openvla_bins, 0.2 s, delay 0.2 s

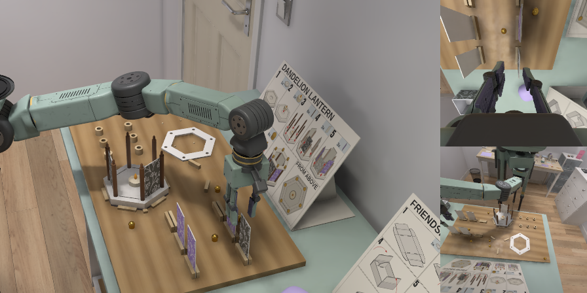R 49 145 1327, -5 81 58, 93 -17 32, 36. Base. Camera 1054, 5 -81 -58

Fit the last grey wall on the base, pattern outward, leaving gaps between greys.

129 140 137 128 128 128 34 128 128 128
